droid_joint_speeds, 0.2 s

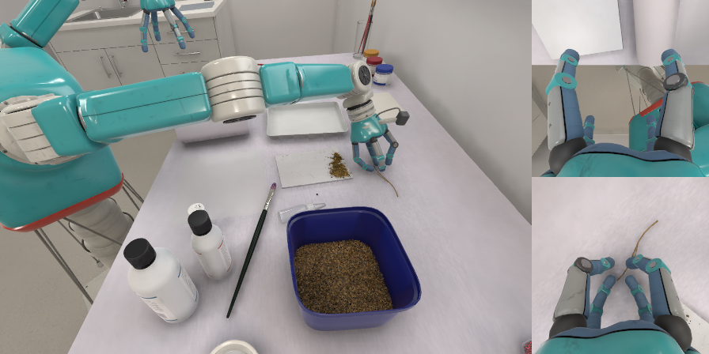R joints 90 60 -106 42 -92 74 48, 596 -624 18, 1 -51 -86, -71 60 -36, 26, tips 0 -20 123, 19 0 123, 0 20 123, -19 0 123. L joints 127 26 -76 72 -59 98 -14, 418 -36 262, 0 0 -100, 0 -100 0, 126, tips 0 73 123, 73 0 123, 0 -73 123, -73 0 123. Torso joints 289. Camera 88 -803 444, 46 57 -68, 72 -69 -8

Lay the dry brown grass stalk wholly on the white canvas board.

[0.00, 0.00, 0.00, 0.00, 0.00, 0.00, 0.00, 0.82, 0.000, 0.025, 0.000, -0.025, 0.000, 0.001, 0.000, -0.020, 0.004, 0.022, 0.000, 0.000, 0.00, 0.00, 0.00, 0.00, 0.00, 0.00, 0.00, 0.00, 0.000, 0.000, 0.000, 0.000, 0.000, 0.000, 0.000, 0.000, 0.000, 0.000, 0.000, 0.000, 0.000]
